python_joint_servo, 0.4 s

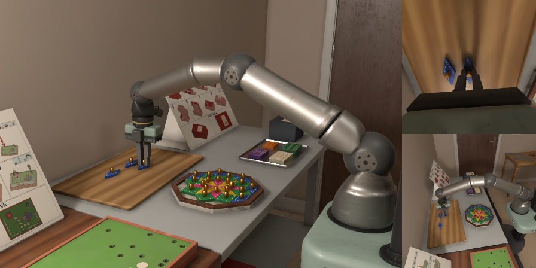R joints -1 58 -11 55 10 68 77, 726 -41 27, 0 0 -100, -100 -8 0, 13. Torso joints 409. Camera -93 1085 526, 46 -84 -28, -88 -48 1
arm.servo_j([-0.022, 1.007, -0.184, 0.960, 0.168, 1.188, 1.350])
arm.gripper.move(0.013)
torso.move(0.409)

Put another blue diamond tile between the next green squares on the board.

arm.servo_j([-0.023, 0.994, -0.185, 0.956, 0.167, 1.205, 1.351])
arm.gripper.move(0.000)
